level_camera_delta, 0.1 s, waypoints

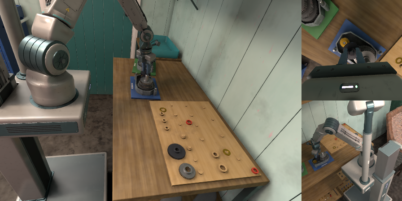R 39 451 907, 13 98 15, 73 0 -68, 25. Base. Camera 1341, 9 59 80, 99 -15 0

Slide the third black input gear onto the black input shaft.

R500507500501501500475 B500500500
